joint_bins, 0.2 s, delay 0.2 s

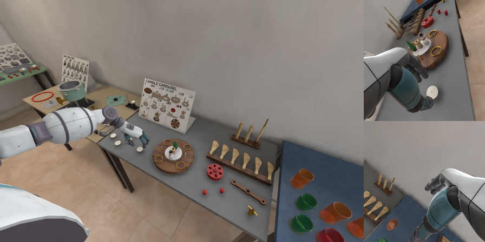R joints 1 113 15 120 91 -56 42, 560 -410 1332, 0 0 -100, 100 0 0, 119, tips 21 -14 152, 30 130 154, 6 130 155. L joints 43 68 -58 85 113 -54 -81, 573 456 845, 6 -1 -100, -27 96 -3, 49, tips 21 -23 153, 34 -93 155, 9 -93 155. Torso joints 569. Base. Head 18 42. Camera 107 26 1555, 71 23 -67, 31 -95 0

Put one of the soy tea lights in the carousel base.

128 128 128 128 128 128 128 255 128 128 128 128 128 128 128 128 128 125 125 128 124 128 129 124 106 128 128 128 128 128 128 128 128 128 128 128 128 128 128 128
